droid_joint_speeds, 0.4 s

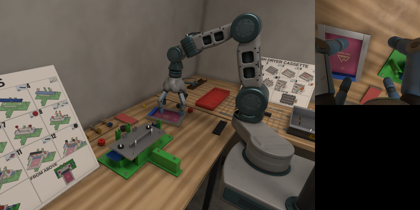R joints 48 -54 10 114 -1 56 -63, 506 -90 109, -1 1 -100, 35 94 0, 110, tips 0 -63 157, 67 0 158, 0 66 157, -67 0 158. Torso joints 586. Base. Camera 78 683 551, 50 -75 -44, -82 -57 5

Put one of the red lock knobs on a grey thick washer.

[0.29, 0.36, 0.22, -0.07, 0.00, -0.15, -0.10, 0.54, 0.000, 0.039, 0.000, -0.036, 0.000, 0.000, 0.000, -0.036, 0.000, 0.036, 0.000, 0.000, 0.000, 0.000, 0.000, 0.000]
